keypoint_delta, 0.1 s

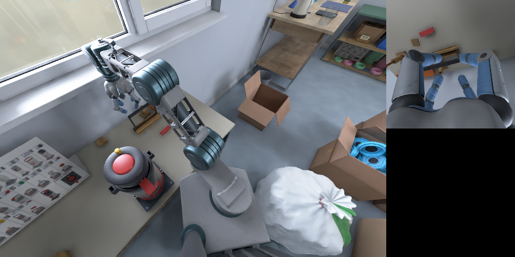R -330 521 479, 0 100 -1, -97 1 23, 62, tips 0 -40 157, 40 0 157, 0 41 158, -41 0 158. Base. Camera 788, 0 84 54, 100 0 0

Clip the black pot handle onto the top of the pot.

R510527543502501520497501484i500500500m500500500r500500500 B500500500
